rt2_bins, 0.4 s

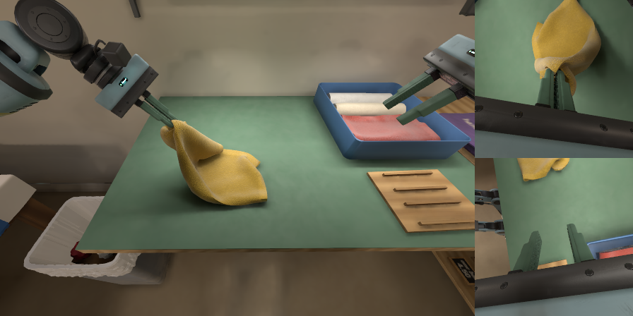R 522 -314 222, 4 58 -81, 100 0 5, 40. L 550 151 177, 0 -61 -79, -71 55 -43, 3. Base. Head 0 48. Camera 221 0 415, 67 0 -74, 0 -100 0

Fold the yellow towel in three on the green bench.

0 128 128 128 128 128 128 163 127 159 97 125 128 128 245 128 128 128 128 128
